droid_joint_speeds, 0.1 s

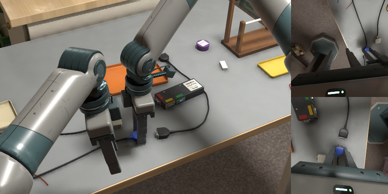R joints -57 140 30 119 98 -47 24, 518 -298 14, 0 0 -100, -61 79 0, 33. L joints 91 8 -82 99 100 -92 -55, 493 -94 142, -15 -9 -98, 55 -84 0, 54. Torso joints 624. Camera 183 463 860, 29 -70 -65, -92 -39 0

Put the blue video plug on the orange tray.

[0.24, -0.13, 0.02, 0.16, -0.03, -0.01, -0.05, 0.82, 0.00, 0.00, 0.00, 0.00, 0.00, 0.00, 0.00, 0.58, 0.001]
